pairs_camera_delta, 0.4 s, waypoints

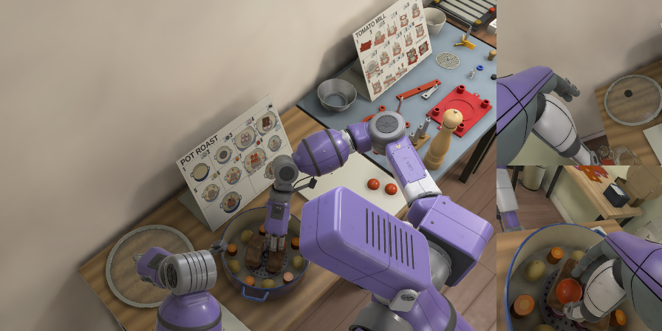R 90 210 1529, 1 59 81, -23 79 -57, 38, tips 15 20 125, 24 73 126, 6 72 126, -10 43 57. L -170 236 1101, 1 58 81, 81 47 -35, 96, tips 15 12 123, 23 -106 124, 6 -106 125, -10 -40 67. Base. Camera 2196, -1 -58 -81

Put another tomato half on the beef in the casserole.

R: position x=+62 y=-121 z=+55 rotation rx=+0.2 ry=+11.5 rz=+15.3 grip=+9 thumb thumb_x=+0 thumb_y=-4 thumb_z=+0 index index_x=+0 index_y=+5 index_z=+0 middle middle_x=+0 middle_y=+5 middle_z=+0 ring ring_x=+0 ring_y=-2 ring_z=+9 | L: position x=+0 y=+0 z=+0 thumb thumb_x=+0 thumb_y=+0 thumb_z=+0 index index_x=-1 index_y=+0 index_z=+0 middle middle_x=+0 middle_y=+0 middle_z=+0 ring ring_x=+0 ring_y=+0 ring_z=+0 | base forward=+0 left=+0 turn_left=+0.0
